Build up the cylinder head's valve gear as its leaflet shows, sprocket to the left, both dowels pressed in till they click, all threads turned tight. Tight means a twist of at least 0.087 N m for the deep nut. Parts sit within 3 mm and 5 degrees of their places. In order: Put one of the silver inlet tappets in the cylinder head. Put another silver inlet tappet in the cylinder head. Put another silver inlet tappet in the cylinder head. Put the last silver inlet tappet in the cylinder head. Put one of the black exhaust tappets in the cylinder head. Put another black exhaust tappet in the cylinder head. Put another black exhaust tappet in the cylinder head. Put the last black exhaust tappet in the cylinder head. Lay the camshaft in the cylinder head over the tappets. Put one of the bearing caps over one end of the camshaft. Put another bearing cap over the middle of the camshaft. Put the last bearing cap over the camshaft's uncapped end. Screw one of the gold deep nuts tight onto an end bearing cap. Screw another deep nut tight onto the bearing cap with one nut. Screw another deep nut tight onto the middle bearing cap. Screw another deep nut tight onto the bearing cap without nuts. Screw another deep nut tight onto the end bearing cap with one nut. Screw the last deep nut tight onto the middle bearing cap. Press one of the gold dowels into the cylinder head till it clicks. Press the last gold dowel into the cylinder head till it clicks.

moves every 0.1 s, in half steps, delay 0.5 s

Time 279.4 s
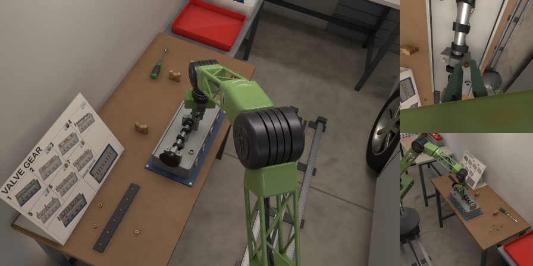C554 R523766463500600500597500524017e550650363

R500500500500418500500
R500500500500418500500
R500500500500418500500
R500500500500416500500
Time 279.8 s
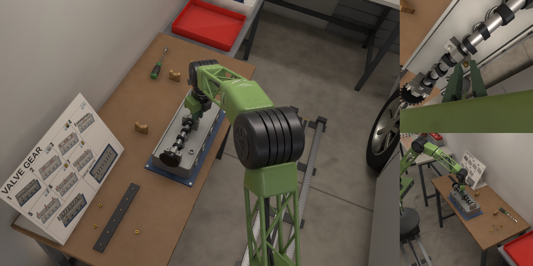C554 R523766463500600500565500576017e550650363

R500500500500432500500
R500500500501466498500
hold
R500500500500500500500
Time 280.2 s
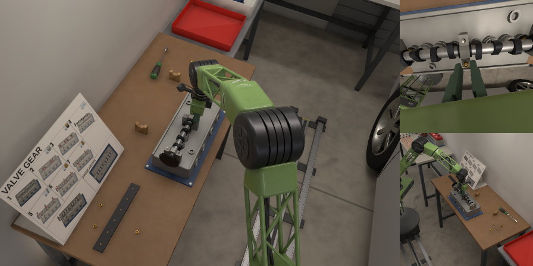C554 R523766463500600500508500600017e550650364

hold
R500500500
hold
hold
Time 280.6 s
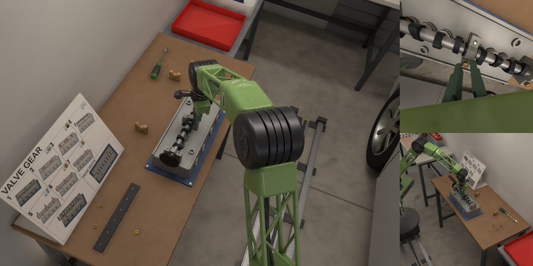C554 R523766463500600500477500597017e550650363

R501500498
R501500498500484500483
R501500498500452500500
R500502500500428500500
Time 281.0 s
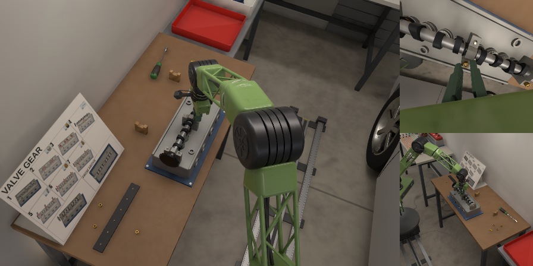C554 R523766463500600500477500597017e550650363

R500500500500420500500
R500502500500420500500
R500504500500430500500
R500510500500460500500
R500512500500498500500
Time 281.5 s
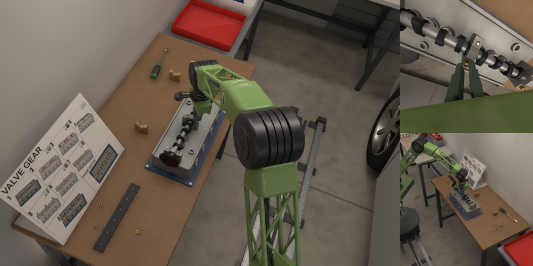C554 R524766462500600500455500589000e550650363

R500510500500540500500
R500506500500570500500
R500506500500582500500
R500508500500584500500
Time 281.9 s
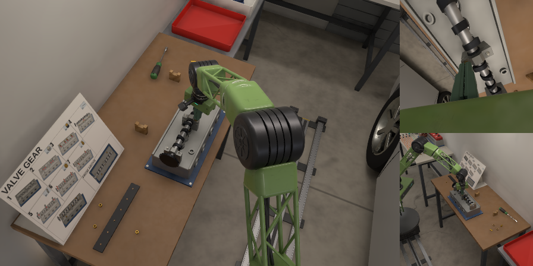C554 R524767462500600500415500553000e550650364

R499508502500584500500
R499508502500582500500
R499508502500582500500
R502510501500584500500
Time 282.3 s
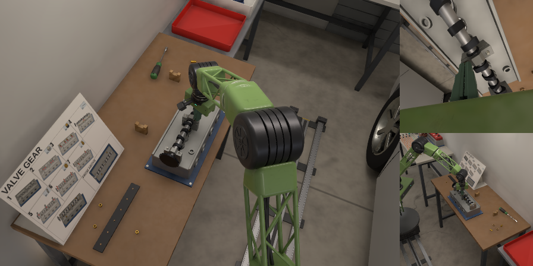C554 R524768462500600500438500578000e550650364

R502510501500584500500
R502510501500584500500
R502510501500584500500
R502510501500584500500
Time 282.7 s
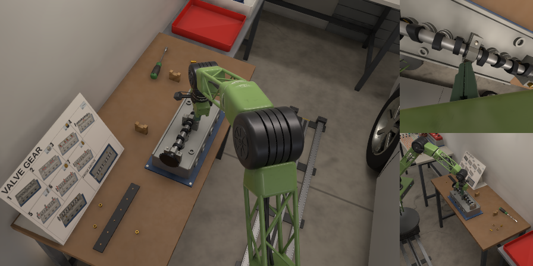C554 R523768462500600500494500600000e549650364

R502510501500584500500
R502510501500584500500
R502510501500582500500
R502510501499582502500
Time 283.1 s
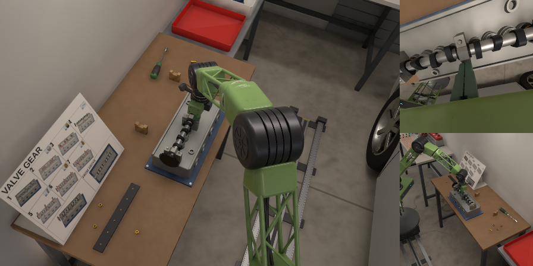C554 R523768462500600500553500585000e550650364

R502510501497584500500
R503510500498584499500
R502510501501584498500
R503510500500584500500
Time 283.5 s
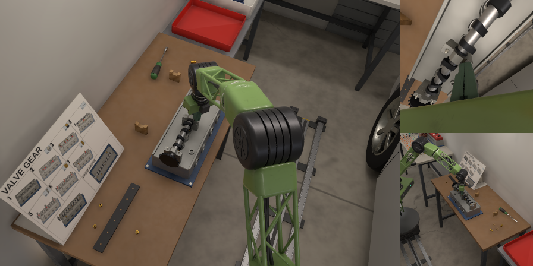C554 R523768462500600501592500538000e549650364

R500510500500584500500
R500510500500584500500
R499510502500584500500
R499510502500584500500
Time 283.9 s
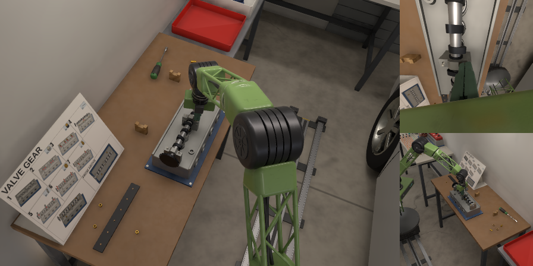C554 R523768462500600500598500478000e550650364

R498510503500582500500
R498510503500582500500
R499510502500574500500
R499510502500544500500
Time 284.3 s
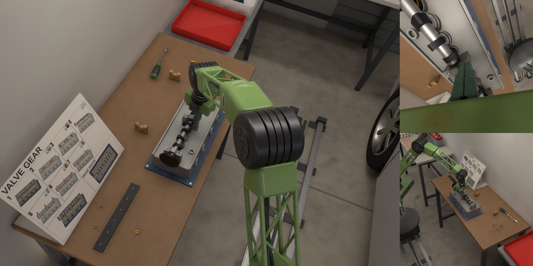C554 R524768462500600500566500425000e550650364

R500510503
hold
hold
R500500503
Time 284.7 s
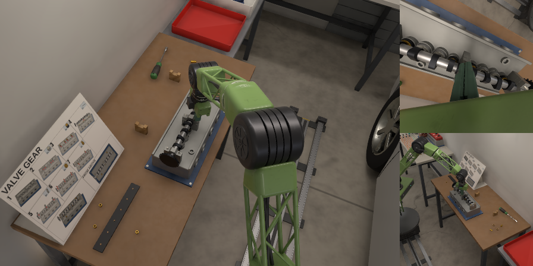C554 R524768462500600500512500401000e550650364

R502492504500500500512
R507488501
R511490499
hold
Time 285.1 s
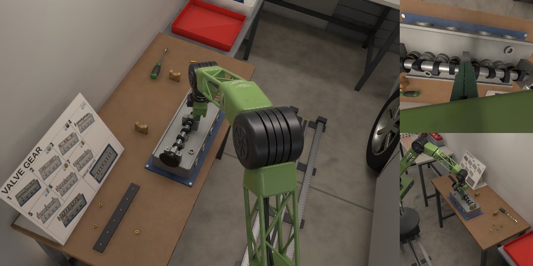C554 R523768462500600500500500400000e550650364

hold
R500500500
hold
hold
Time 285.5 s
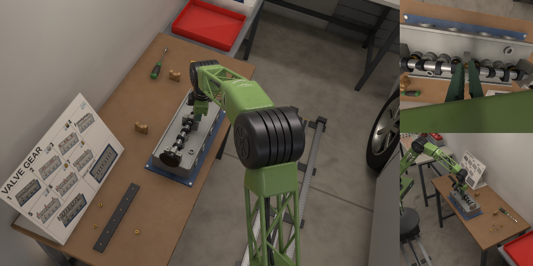C554 R525766462500600500500500400018e551650363

hold
R500506500500504500497
R500510500500508500500
R500512500500508500500
R498510499500508500485
hold
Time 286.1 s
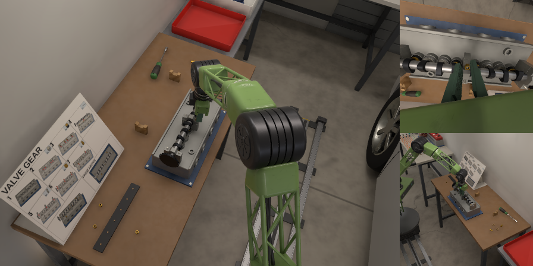C554 R525766462500600500500500400018e551650363

R500500500
hold
hold
R498500499500516500500
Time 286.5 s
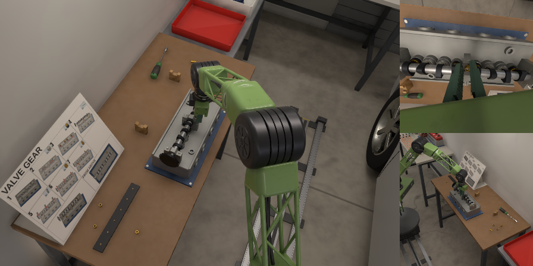C554 R525768462500600500495500400013e550650364

R500500497500534500500
R500500497500540500500
R500500497500540500500
R498500499500540500500
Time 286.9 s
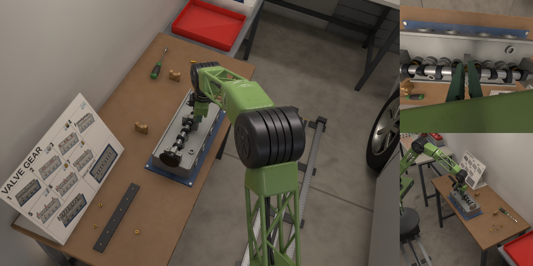C554 R525768462500600500494500400009e550650364

R498500499500540500500
R498500499500540500500
R498500499500540500500
R498500499500540500500
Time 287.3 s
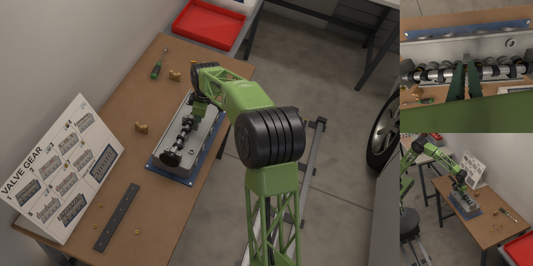C554 R525768462500600500471500404009e550650364

R500500497500540500500
R500500497500542500500
R498500499500538500500
R498500499500524500500
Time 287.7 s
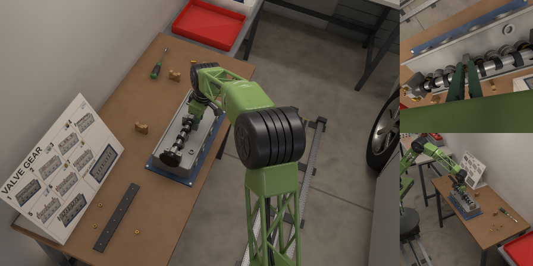C554 R525768461500600500445500417009e550650363

hold
hold
R500500500500500500510
R500498500500500500507
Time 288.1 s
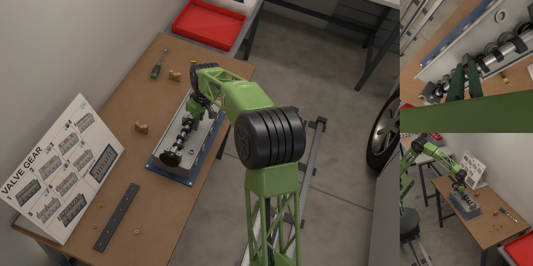C554 R524768461500600500423500437010e550649363

hold
hold
hold
hold
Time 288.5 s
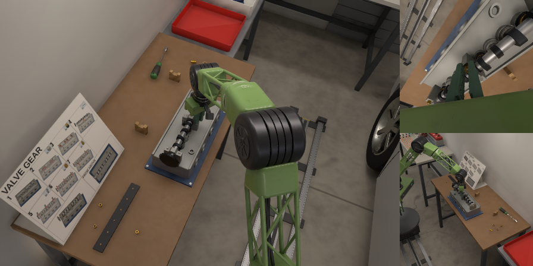C554 R524768461500600500419500442010e550649363

hold
R500490500
R500480500
R500464500
R500456500
R501460498
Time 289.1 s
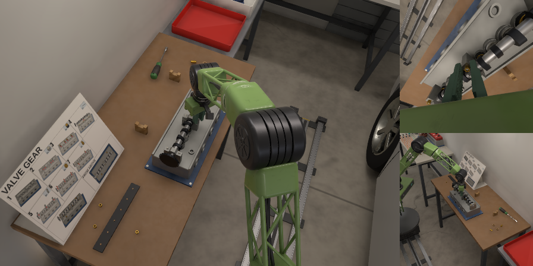C554 R524768461500600500419500442018e550649363

R500476500
R499490502
R500496500
hold
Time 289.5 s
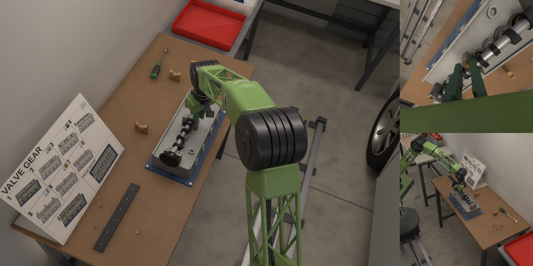C554 R524762461500600500419500442018e551647360

hold
hold
hold
B497503504
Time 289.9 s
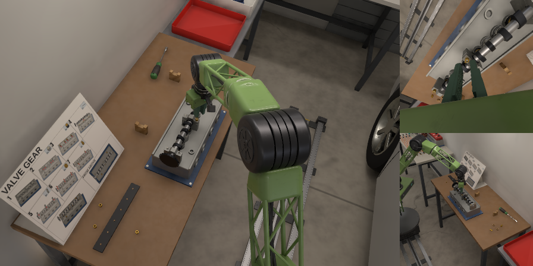C554 R524758461500600500419500442018e551646359

B489511516
B478523530
B470532540
B470533542
B476528535
B487517520
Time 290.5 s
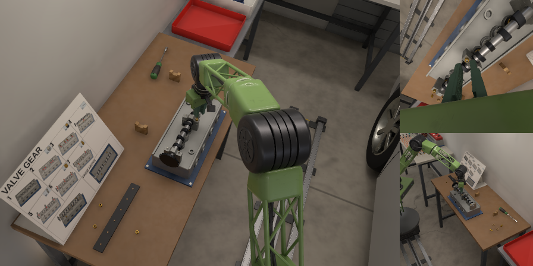C554 R522758459500600500419500441018e548646356

hold
hold
hold
hold
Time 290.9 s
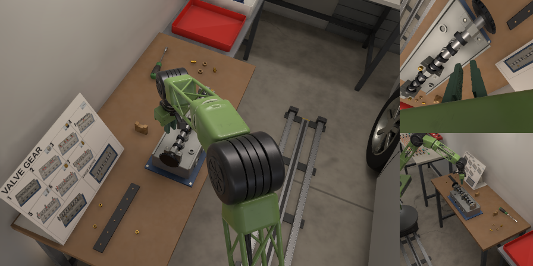C554 R490757434500600500426500432018e528646334

hold
hold
R498500499500498500503
R498502496500496500500
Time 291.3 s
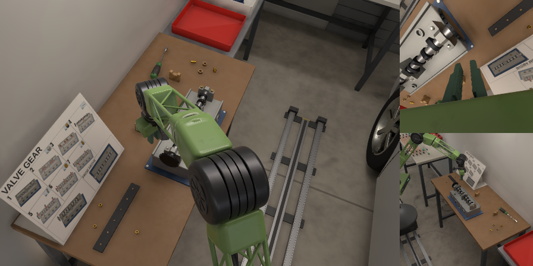C554 R485758430500600500428500431018e526646333

R493504489500488500500
R488506483500478500500
R480512474500466500500
R474518465500454500500
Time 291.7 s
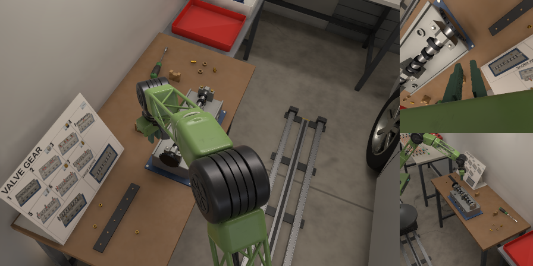C554 R485758429500600500428500430021e526646333

R468524457500444500500
R464526452500438500500
R462528451500434500500
R462530448500434500500
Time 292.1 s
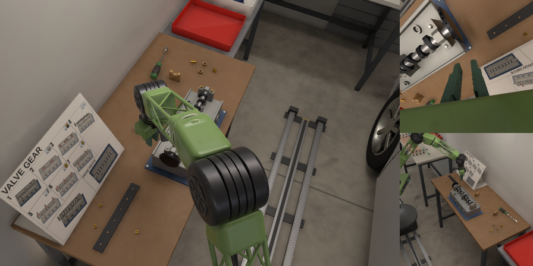C554 R482759426500600500440500420021e525645331

R462530448500434500500
R461530449500434500500
R461530449500434500500
R462530448497434500500
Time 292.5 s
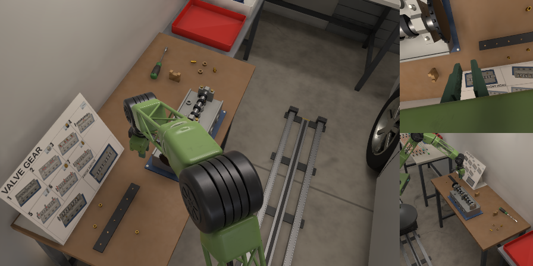C554 R475765416500600500482500402021e520644327

R462528448497434500500
R461528449500434500500
R462528448500432500500
R462528448500432500500
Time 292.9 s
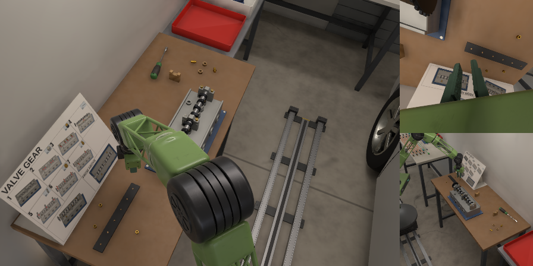C554 R466772404500600501532501405021e515643322

R464530449500434500500
R461530449500434500500
R461530449499434502500
R462530448499434502500
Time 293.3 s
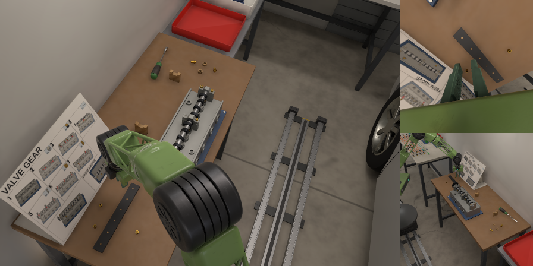C554 R458778393500600500574500433021e509643318

R464528449500434500500
R464528452500436500500
R466526456500442500500
R472522461500450500500
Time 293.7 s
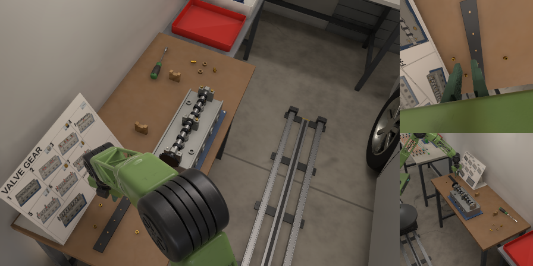C554 R450784382500600500597500477021e503643315

R478516470500462500500
R486512479500474500500
R491506488500484500500
R495502494500492500500
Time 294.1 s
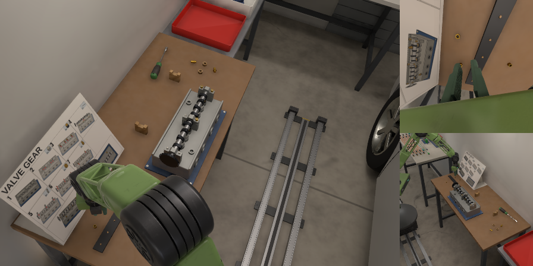C554 R442791371500600500597500524021e497645312

hold
hold
hold
hold
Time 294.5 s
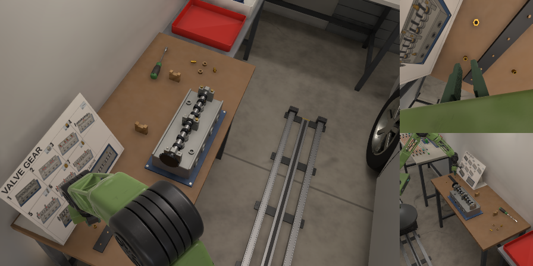C554 R439793366500600501589500545021e494645310

hold
R500508500
R500518500
R499524502
R500526503
R502528501
R500528500
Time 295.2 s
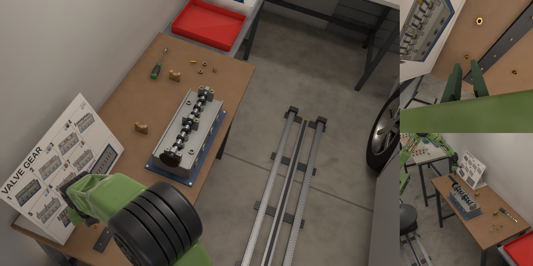C554 R438794366500600501589500546021e493646310

R500524500
R500518500500500500480
R500510500
R500502500
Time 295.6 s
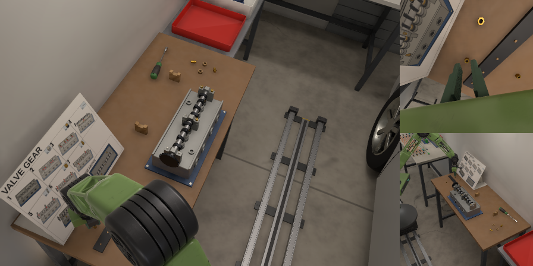C554 R438799366500600500589500546021e491648313

hold
hold
hold
hold
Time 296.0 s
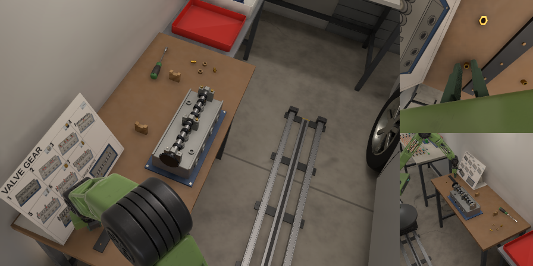C554 R438803366500600500589500546014e489650314

R500496500
R500490500
R502478501
R506468505500496500500
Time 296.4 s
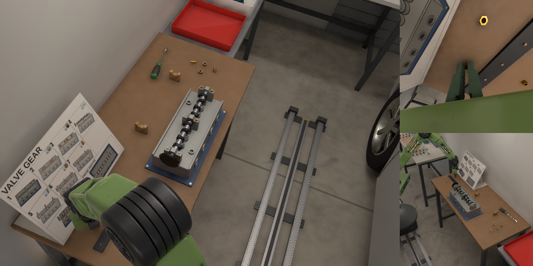C554 R438803366500600500589500546009e489650314

R522458517500482500500
R537454531500466500500
R554454545498454499500
R563452552498444499500
R571448558500438500500
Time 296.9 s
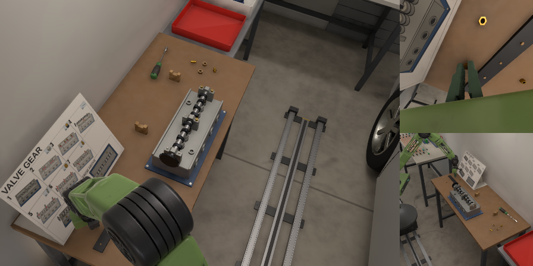C554 R439800367500600500589500546009e491648313

R575448561500436500500
R575448563500434500500
R575446561500432500500
R575446561501434498500
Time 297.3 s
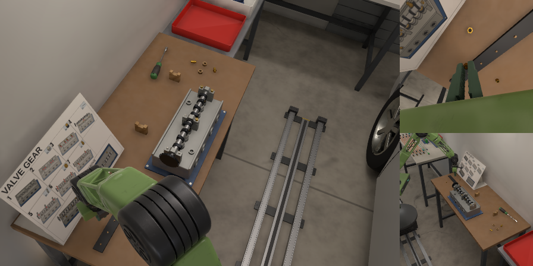C554 R448790374500600500572500569009e502643313

R575446563501434498500
R576446562501434498500
R576446562500434500500
R575450561500432500500
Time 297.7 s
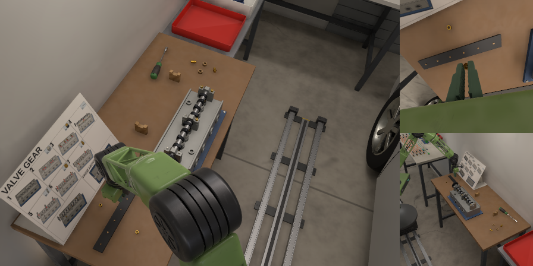C554 R464779388499600500531501595009e514639316

R576454562501432498500
R575466561501434498500
R572484561500436500500
R567500554500442500500
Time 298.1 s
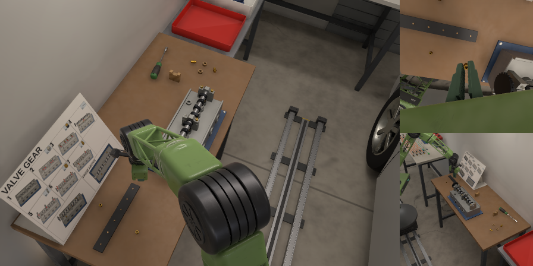C554 R480767401500600500482500598009e526637318

R556508546500452500500
R535518530501468498500
R519528518501482498500
R508522506
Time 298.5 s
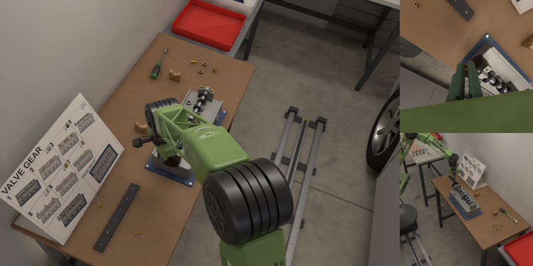C554 R497758414500600500436500577009e534637323

R503512502502498501500
hold
hold
R500502500
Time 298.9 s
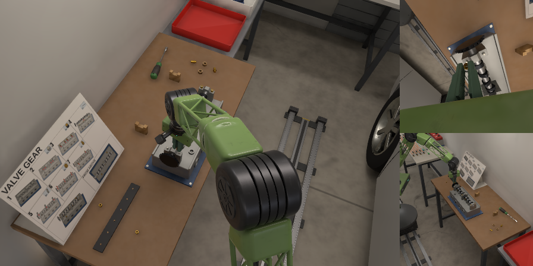C554 R507761423500600500416500554009e538640328

hold
hold
hold
R500508500
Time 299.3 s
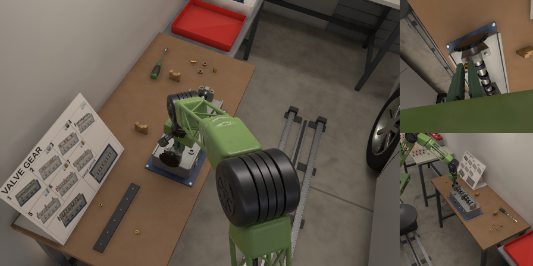C554 R507763423500600500415500552009e538640329

R502518501
R500518503
R500512500
R500508500
R500506500
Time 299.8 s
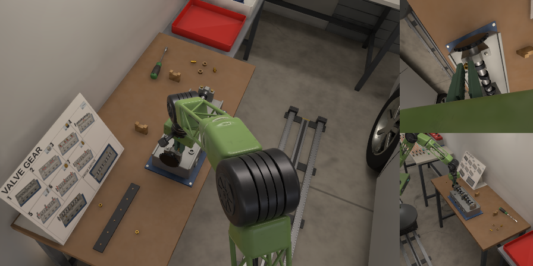C554 R507763423500600500415500552009e538641329

R500504500
hold
hold
R500502500500534500500
